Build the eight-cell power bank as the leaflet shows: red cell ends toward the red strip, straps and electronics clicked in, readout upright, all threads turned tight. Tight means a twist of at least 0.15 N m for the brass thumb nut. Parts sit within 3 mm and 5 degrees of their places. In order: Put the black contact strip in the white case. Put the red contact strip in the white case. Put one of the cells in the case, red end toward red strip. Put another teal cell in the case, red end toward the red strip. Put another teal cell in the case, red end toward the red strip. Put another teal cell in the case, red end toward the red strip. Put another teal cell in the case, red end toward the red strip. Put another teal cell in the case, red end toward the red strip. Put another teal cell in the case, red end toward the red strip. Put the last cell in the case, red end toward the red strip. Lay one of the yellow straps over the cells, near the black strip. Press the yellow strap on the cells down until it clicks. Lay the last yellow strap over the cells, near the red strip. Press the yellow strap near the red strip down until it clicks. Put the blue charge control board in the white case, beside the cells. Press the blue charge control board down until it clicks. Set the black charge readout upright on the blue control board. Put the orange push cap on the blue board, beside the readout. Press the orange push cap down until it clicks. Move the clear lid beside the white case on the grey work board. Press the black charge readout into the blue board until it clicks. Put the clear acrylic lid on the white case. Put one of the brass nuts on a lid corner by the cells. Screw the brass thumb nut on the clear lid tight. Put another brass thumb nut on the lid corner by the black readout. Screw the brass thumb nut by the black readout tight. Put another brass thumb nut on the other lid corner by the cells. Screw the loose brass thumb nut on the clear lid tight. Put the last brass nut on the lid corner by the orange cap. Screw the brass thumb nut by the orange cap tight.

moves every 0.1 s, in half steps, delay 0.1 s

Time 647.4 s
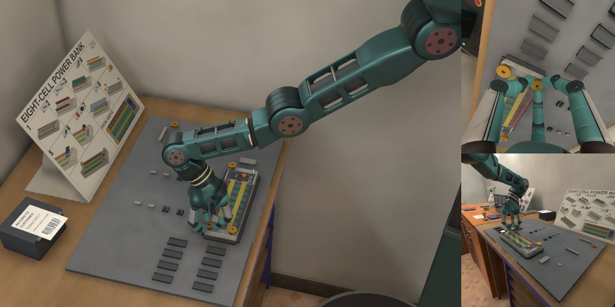C543 R484803507499600500409499541016t500483652i513508651m486508652e531723517

R502500500500618500500
R502498498500618500500
R502498498500620500500t500511495i491494495m512492493
R502498498498612502500
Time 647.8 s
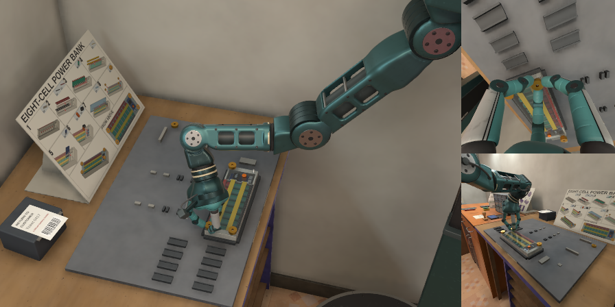C543 R484803507500600501471499596016t500483652i513508651m486508652e545737521

R500498498498572502500
R500500500500528500500i488492493m512492493
hold
hold
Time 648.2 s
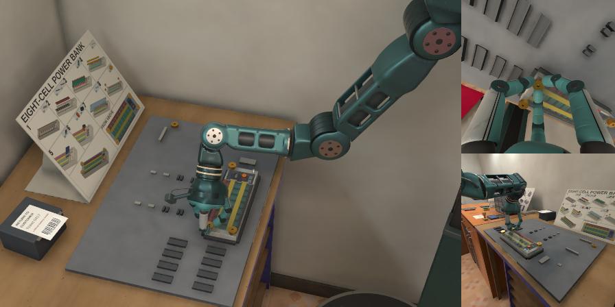C543 R484803506500600499523501597016t500485652i514508652m486508652e554744521

R502500500500530500500t500511494i485491491m517490490
R502500500500558500500t500518490i477486485m525485483
R502500500500572500500t500520488i474485482m528483480
R502500500500574500500
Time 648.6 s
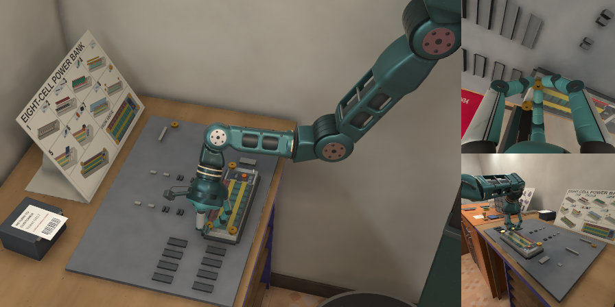C543 R484803506500600500542500591015t500485651i514508651m486508652e558746521

R504500501502574500500
R502500498502574500500t500522488
R498500498502574500500t500523487i476486483m525486482
R496500499500568502500
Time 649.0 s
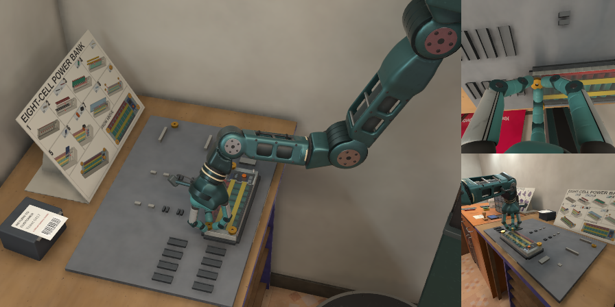C543 R485803507500600500581500558014t500482652i512507651m488507651e565749519

R496500499500546502500
hold
hold
hold
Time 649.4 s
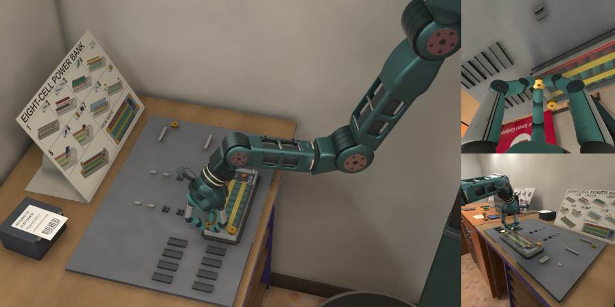C543 R484803506499600500596501529014t500485651i515509652m488507651e567750517

Rt500511495i485491492m513492492
Rt500501500i499500500m501500500
Rt500499500i501500500m499500500
Rt500499500i501501500m499501500
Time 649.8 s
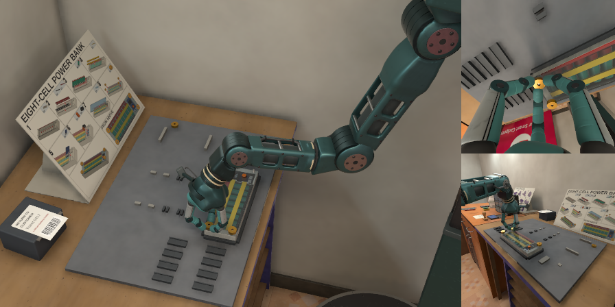C543 R484803506499600500596501529017t500484652i516509652m487507652e567750517

Rt500498499i501501499m499501499
Rt500498499i502501499m499501499
Rt500497499i503502500m498501499
Rm498501500
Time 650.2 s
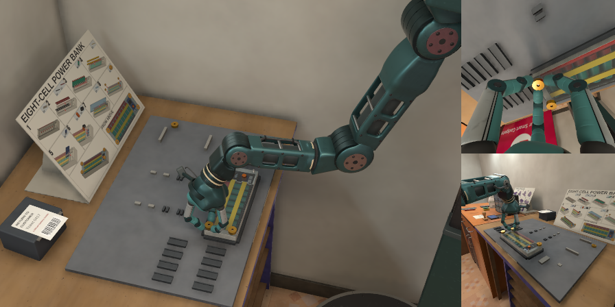C543 R484803507500600500596500528021t500481651i518510651m485509651e567750517

Rt500499500
Rm498501500
R500492500t500499501m497502501
R500476500t500498501
R500472500t500498501
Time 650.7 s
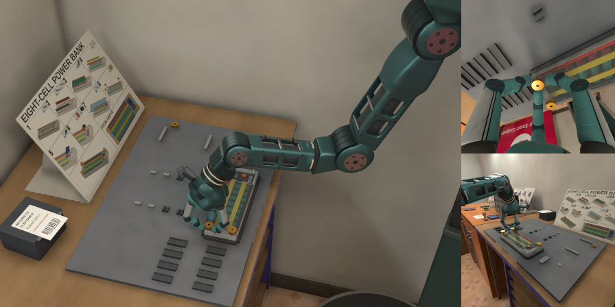C543 R484803507500600500596500528026t500479651i520511652m482510651e567750517

Rt500498501m498501501
hold
hold
R500500500
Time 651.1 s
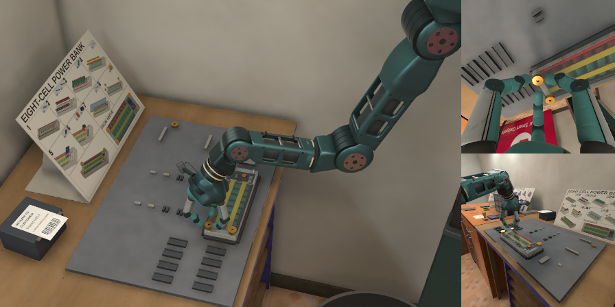C543 R484799507500600500596500528030t500477652i520511652m480512653e567750517

hold
hold
R498500500
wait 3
B504500503
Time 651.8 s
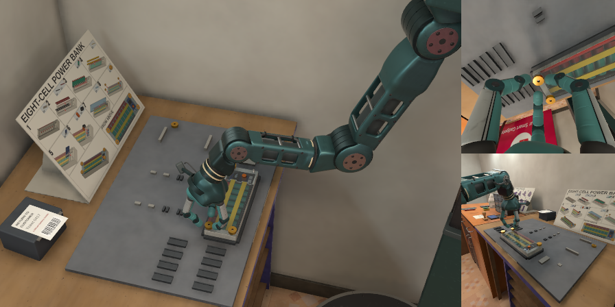C543 R484799506500600500596500529030t500477652i520511652m480512653e567750517

B516500513
B532501527
R494504501 B546502538
B553502543
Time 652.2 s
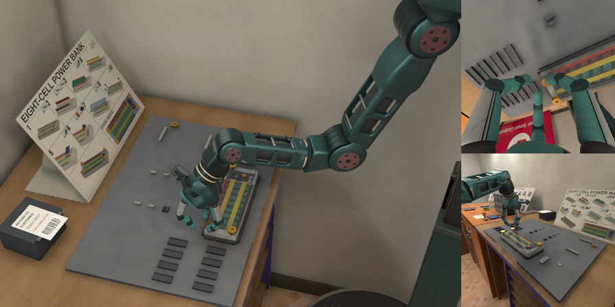C543 R478798503499600500594501533030t500477652i520511652m480512653e561750518

B552502541
B544501536
B530501525
B514500511
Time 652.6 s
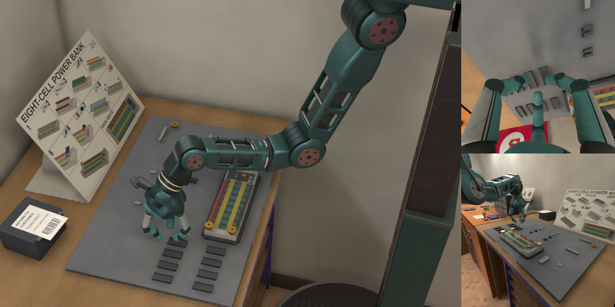C543 R459800497500600500590500544030t500477652i520511652m480512653e541750520

R512492498
hold
R504498503500500500500
hold
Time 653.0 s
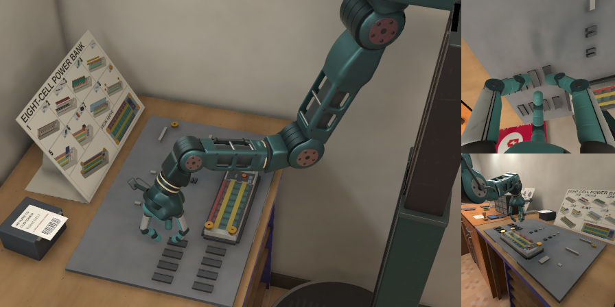C543 R460799496499600500589501545030t500477652i520511652m480512653e538750521

hold
hold
hold
hold
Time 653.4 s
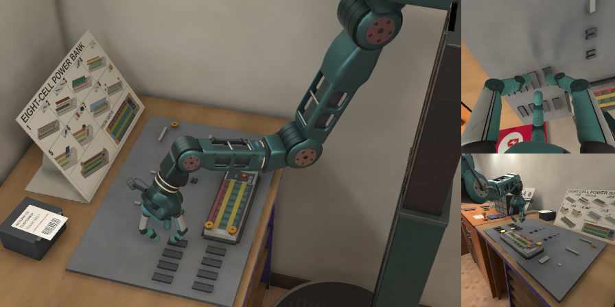C543 R459799496500600500590500545030t500477652i520511652m480512653e538750521

hold
hold
R492500525500506500500
R485500552500512500500
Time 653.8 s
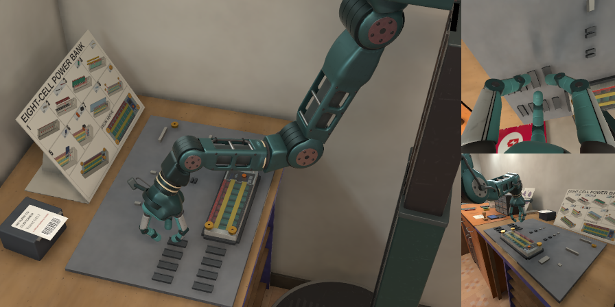C543 R459799496500600500590500544030t500477652i520511652m480512653e538750521

R478498580500518500500
R473498597500524500500
R472498607500526500500
R469498608500526500500
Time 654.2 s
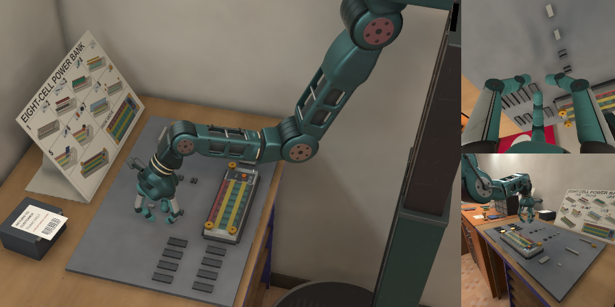C543 R454799514500600500595500531030t500477652i520511652m480512653e536750525

R469498608500526500500
R469498608502526500500
R473498609502526500500
R477498610502526500500
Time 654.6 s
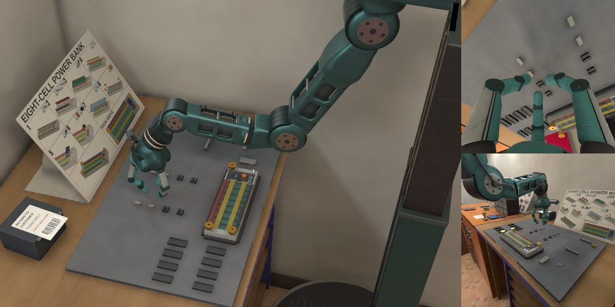C543 R448799536500600499599500512030t500477652i520511652m480512653e531747532

R489498612502526500500
R499498611502524500500
R512500610500524500500
R520500611500524500500
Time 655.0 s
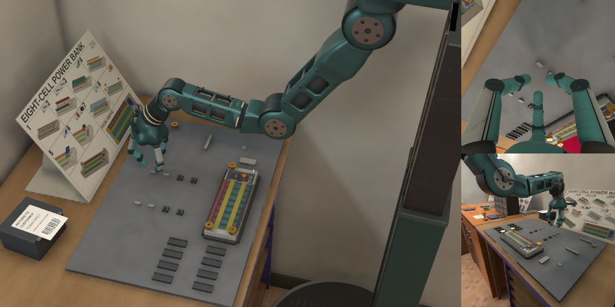C543 R446798560500600500600500494030t500477652i520511652m480512653e527744540

R524500610502524500500
R524498610502524500500
R522498609502524500500
R522500611500524500500
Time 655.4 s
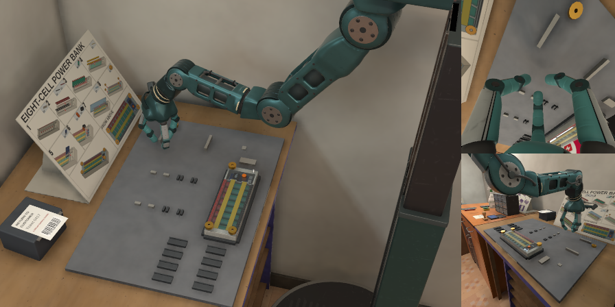C543 R451798583500600499597500477030t500477652i520511652m480512653e527743548

R524502610500522500500
R523500601502522500500
R518498584502518500500
R514500561502514500500
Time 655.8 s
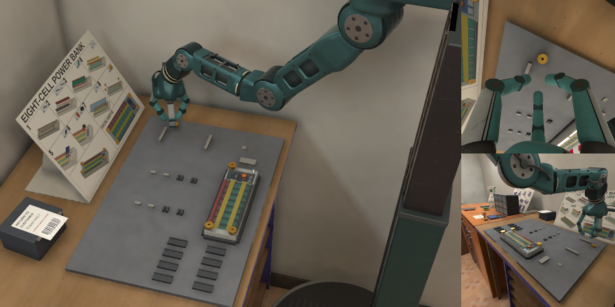C543 R456798605500600499592500461030t500477652i520511652m480512653e526738559

R506506534
R502510511
R500510500
hold
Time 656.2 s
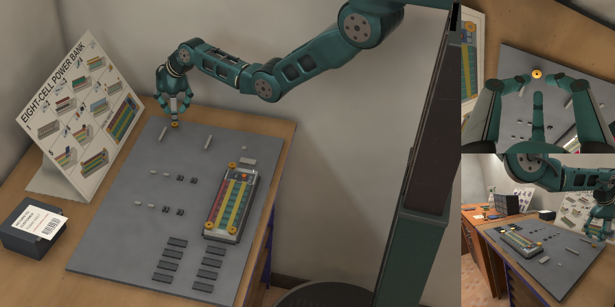C543 R457800611500600500590500457030t500477652i520511652m480512653e525735563

hold
hold
hold
R496524499
R494544501
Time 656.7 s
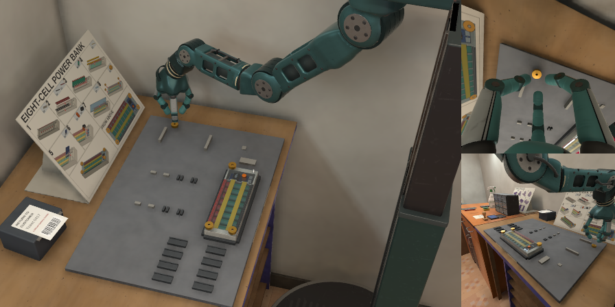C543 R457800611500600500590501457030t500477652i520511652m480512653e525735563

R496552499
R498544500
R500528500500500500500
hold
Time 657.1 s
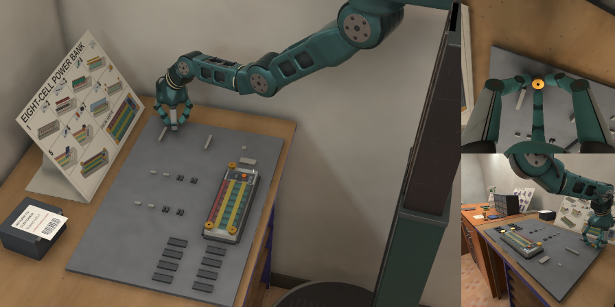C543 R456810611500600500590500457030t500477652i520511652m480512653e522732565

hold
hold
Rt500503500i499499500m502499500
Rt500505500i494496500m504498500
Ri492495501
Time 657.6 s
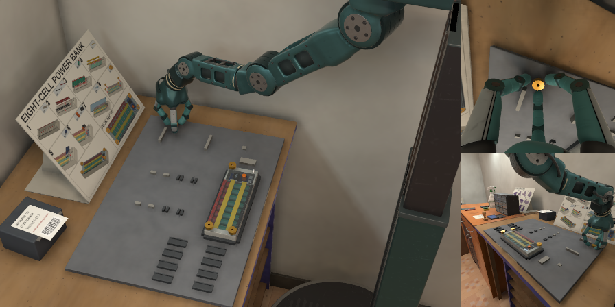C543 R456810611500600500590500457029t500477653i519511652m480512653e521732565

Rt500505500i496498501m505497500
Rt500505500i496498500m505497500
Rt500501500i500500499m505497500
Rt500503498i496498498m503498498
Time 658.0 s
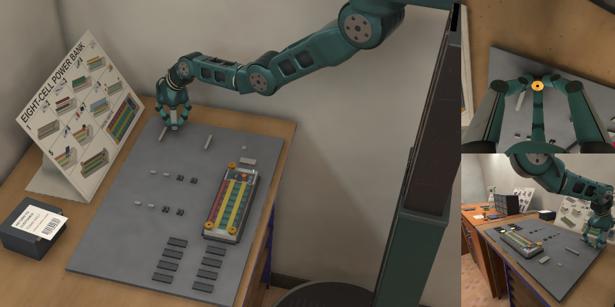C543 R456810611500600500590500457019t500482653i514508653m484509653e521732565

Rt500506496i491495495m508496495
Rt500511495i486492493m512493493
Rt500512495i485491492m513493493
R500498500
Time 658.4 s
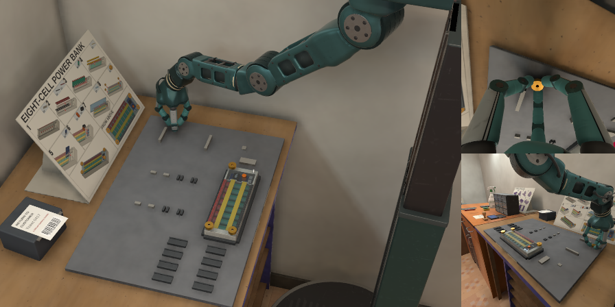C543 R456811611500600500590500457016t500483652i513508652m486508652e521732565

R500478500t500511495
R500456500500496500500i487492493
R503444496500476500500
R508446491498450498500
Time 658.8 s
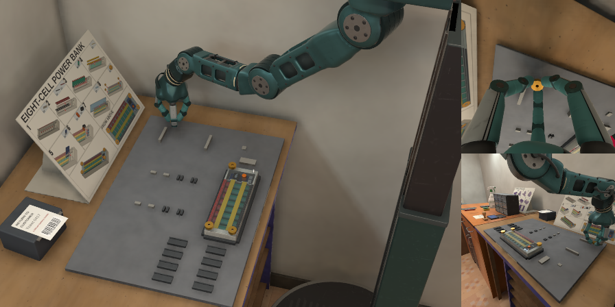C543 R456805611500600500592500460016t500483652i513507652m486508652e523733564

R510464488498426498500
R511482486500412500500
R511494484500406502500
R509498483498404502500
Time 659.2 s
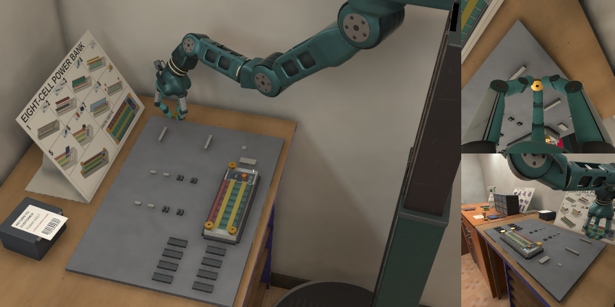C543 R458799608501600500599499513016t500483652i513507652m486508652e525733567

R509498485498404500500
R511500484500404500500
R516500478500404500500
R521498473500402500500
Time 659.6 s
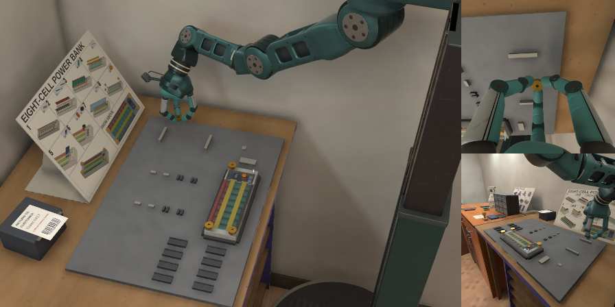C543 R461799605500600500568500573015t500483652i513507652m486508652e520725573

R526498468500402500500i487491493m511493494
R531498463498404500500i487491493
R531498463498406500500i487491492
R526498468500404500500i487491492
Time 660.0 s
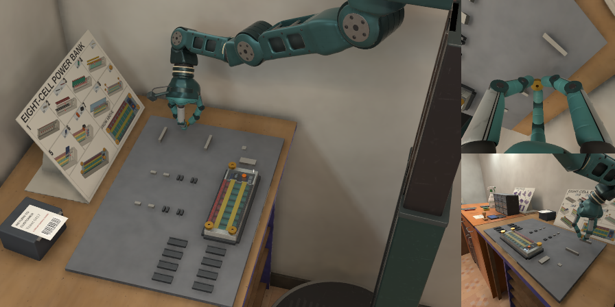C543 R466798598500600500505500600015t500483652i513507652m486508652e514717576

R519500473500404500500i488491492
R514500476500404498500i488491492
R508498479500404498500i488491492m511493494
R501498482500404500500i488491493m511493494
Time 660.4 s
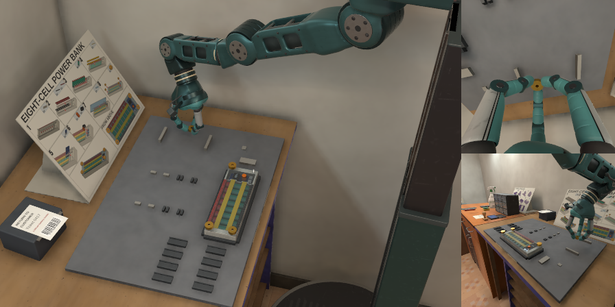C543 R470799593500600500440500580015t500483652i513507652m486508652e509714572

R494498487500404500500i488491493m511493494
R492500488500404500500i488491493m511493494
R485500495500404500500t500512494i488491493m511493494
R480502497500404500500i488490493m511493494
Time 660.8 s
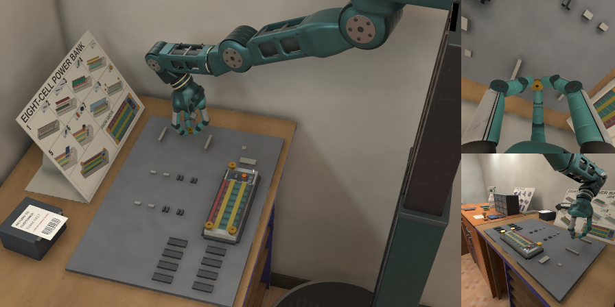C543 R469798590500600500403500523015t500483652i513507652m486508652e505714566

R474498500500404500500i488490493
R478500498500404500500i488490493
R483500495500404500500i488490493
R491502490502404500500i488490493
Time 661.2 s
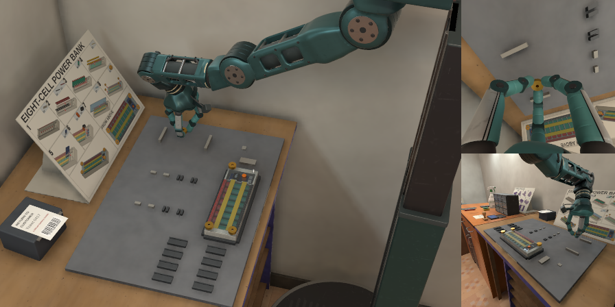C543 R464798590500600499411499455015t500483652i513507652m486508652e505720558

R497500483502404500500i488490492m511493494
R504500476500404500500i488490492m511493494
R503500470500404500500i488490492m510493494
R501500468500404500500i488490493m510493495
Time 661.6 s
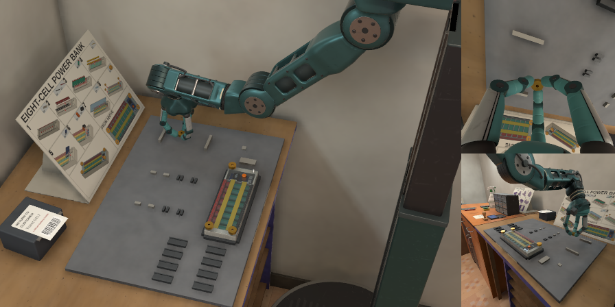C543 R463798586500600499460500408015t500483652i513507652m486508652e516735548

R499498467500404502500i488490493m510493495
R499500467500406502500i488490493m510493495
R499500467500404500500i488490492m511493494
R497500467500404500500i488489492m511492494
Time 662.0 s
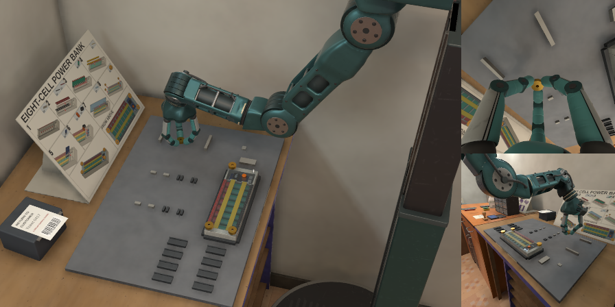C543 R463798579500600500528500404016t500483652i513507652m486508652e529745542

R497500467500404500500i488489492m511492494
R499500469500412502500i488489493m511492494
R499498482500444502500i488489493m511492494
R501500496500478500500i488489492m511492494
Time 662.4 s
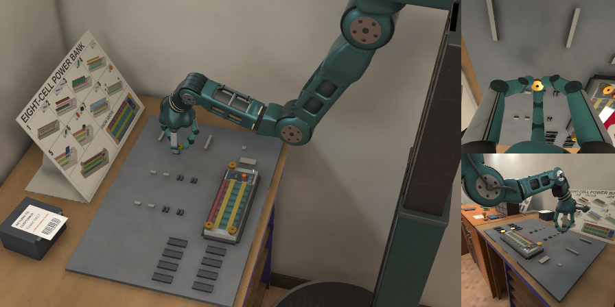C543 R463798573500600500580500440015t500483652i513507652m486508652e538749540

Ri488489492m511493494
Ri488489492m510493494
Ri488489492m510493494 B499500500
Ri488489492m510493494 B493500500
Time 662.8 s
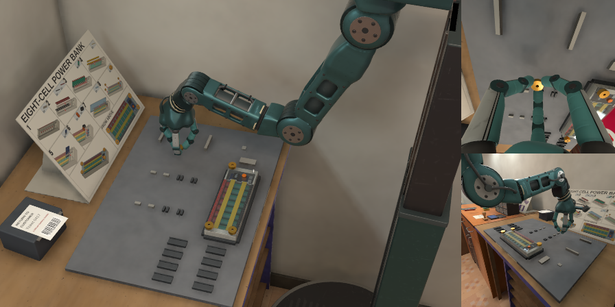C543 R463798573500600500582500443015t500483652i513507652m486508652e539750540

Ri488489492m510493494 B480500500
Ri488489492m510493495 B465500499
R509494495500500502500i488489492m510493495 B453500498
Ri488489492m510493495 B444500498
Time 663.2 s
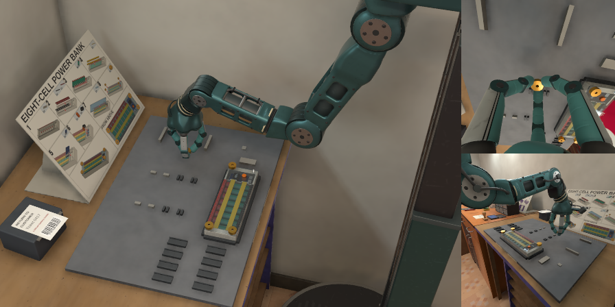C543 R471799569501600500583499444015t500483652i513507652m486508652e545750537

R509494497i488489492m510493494 B439500498
Ri488489492m510492494 B437500499
Ri488489492m510493494 B439500499
Ri488489492m510493495 B445500499
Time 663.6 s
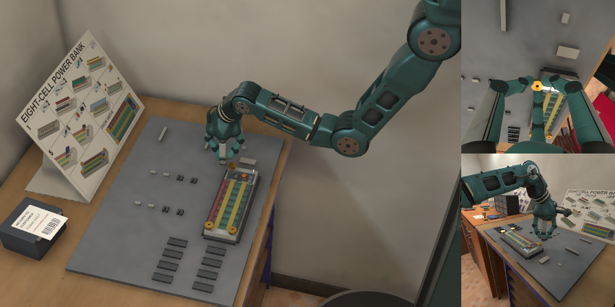C543 R497798561500600500582500443015t500483652i513507652m486508652e569750530

Ri488489492m510493495 B455500499
Ri488489492m510493495 B467500500
Ri488489492m510493495 B480500500
Ri488489492m510493495
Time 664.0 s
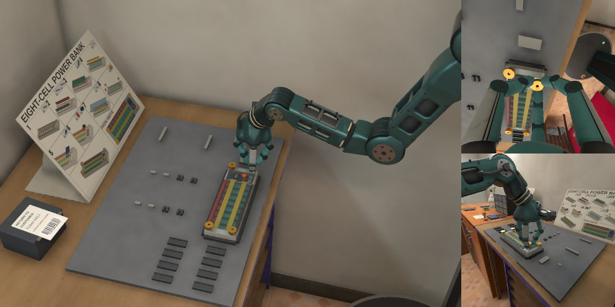C543 R514798556499600500582500443016t500483652i513507652m486508652e588750524

Ri488489492m510493495
Ri488489492m510492494
Ri488489492m510492494
Ri488489492m510492494
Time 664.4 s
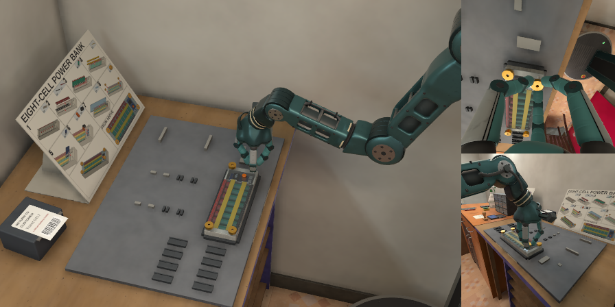C543 R513799556500600500582500443015t500483652i513507652m486508652e590750523

Ri488489492m510493495
Ri488489492m510493495
Ri488489492m510493495
Ri488489492m510493495
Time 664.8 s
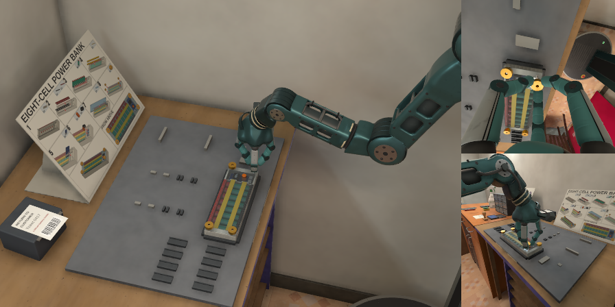C543 R514798556500600500582500443016t500483652i513507652m486508652e590750523

Ri488489492m510492494
Ri488488492m510492494
R502502498i488488492m510492494
R502506500i488488492m510493495
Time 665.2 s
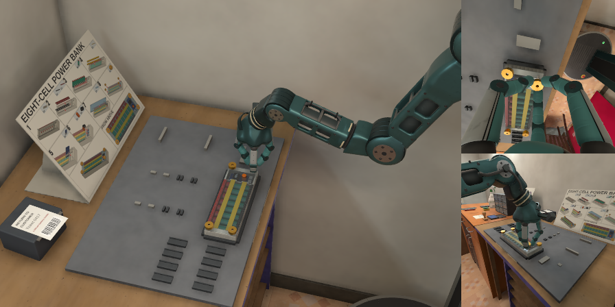C543 R514798556500600500582500443015t500483652i513507652m486508652e590750523

R500508500i488488492m510493495
R498506500i488488492m510493495
Ri488488492m510492495
R500500500i488488492m510492495
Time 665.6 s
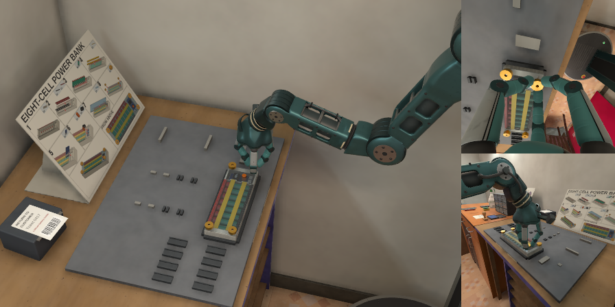C543 R514800556500600500582500443015t500483652i513507652m486508652e590750523

Ri488488492m510492494
Ri488488492m510492494
Ri488488492m510492494
Ri488488492m509493494
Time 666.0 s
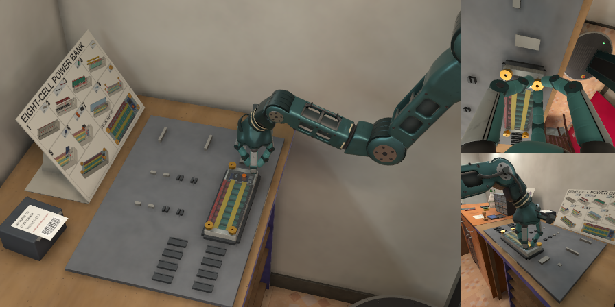C543 R514800556500600500582500443015t500483652i513507652m486508652e590750523

Ri488488492m509493495
R500506502i488488492m509493495
R499510504i488488492m509493495
R499510504i488488492m509492495
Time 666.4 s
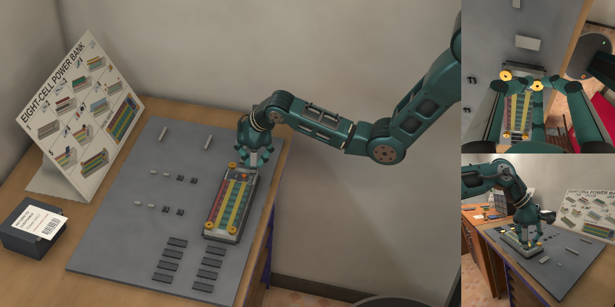C543 R514800556500600500582500443015t500483652i513507652m486508652e590750523

R500508502i488488492m509492495
R500506500i488488492m509492495
Ri489488492m509492495
Ri489488492m509492495
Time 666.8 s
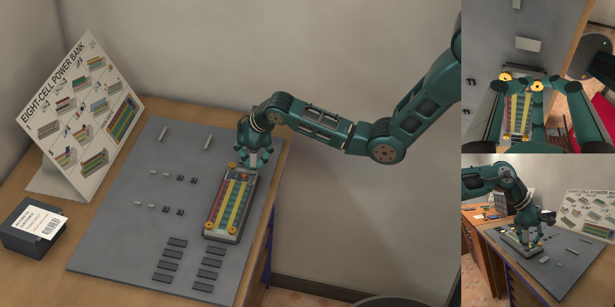C543 R513801556500600500582500443015t500483652i513507652m486508652e590750523

Ri489488492m509492495
Ri489488492m509492495
R500504502i489488493m509492495
Ri489488493m509492495
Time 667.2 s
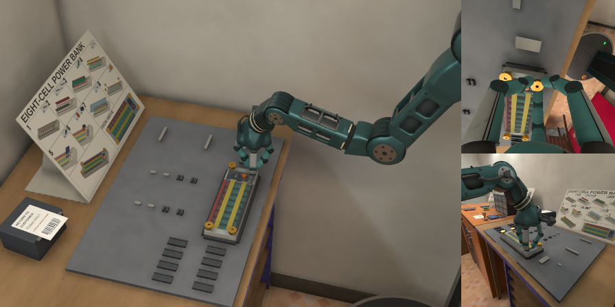C543 R513801556500600500582500443015t500483652i512507652m486508652e590750523

R498504502i489488493m509492495
R498504500i489488492m509492495
Ri489488492m509492495
R500504498i489488492m509492495
